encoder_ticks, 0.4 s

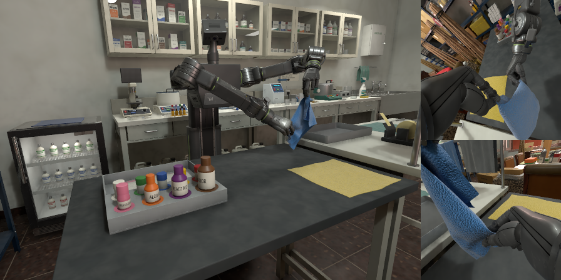R joints 97 16 -123 92 30 -11 135, 532 119 110, -22 69 -69, 96 27 -3, 0, tips 12 32 106, 21 41 105, 6 44 108, -9 36 47, -18 35 43. L joints 111 57 -102 98 113 -58 -17, 540 199 263, 0 -1 -100, -57 82 -1, 0, tips 10 -35 101, 19 -35 103, 7 -46 101, -8 -36 47, -18 -35 43. Torso joints 713. Base. Camera 1278 -628 327, -87 42 -23, 44 90 -4
3150,2225,652,3093,2389,1924,3586,0,12,32,106,21,41,105,6,44,108,-9,36,47,-18,35,43,3311,2695,883,3163,3330,1391,1849,0,10,-35,101,19,-35,103,7,-46,101,-8,-36,47,-18,-35,43,713,0,0,2048

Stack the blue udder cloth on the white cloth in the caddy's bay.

3296,2184,546,3166,2490,1855,3589,0,19,77,81,12,21,94,2,20,92,-9,36,47,-18,35,43,3361,2718,811,3246,3207,1454,2076,0,17,-61,86,13,-22,95,5,-36,97,-9,-36,47,-18,-34,43,713,0,0,2048
